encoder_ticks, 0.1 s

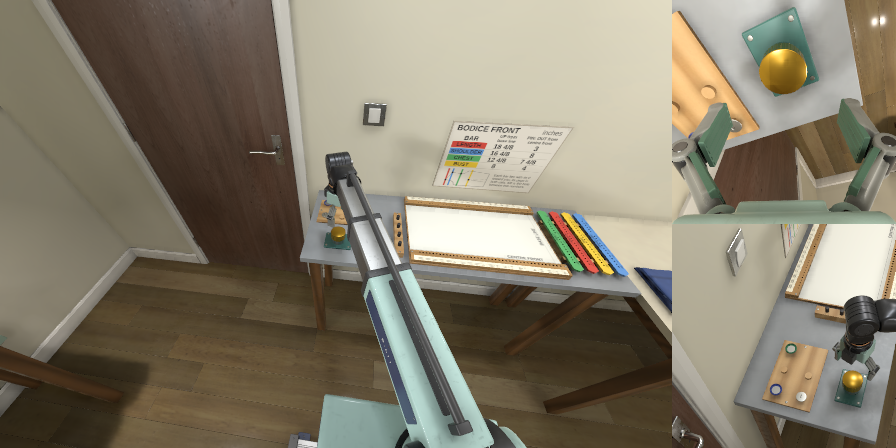R joints -22 96 126 126 0 -96 133, 709 261 143, 0 0 -100, -93 36 0, 90. Torso joints 601. Camera 35 180 792, 70 9 -71, 13 -99 0
1802,3145,126,126,2047,953,3558,90,601

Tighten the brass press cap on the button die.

1802,3146,127,127,2047,951,3558,90,601
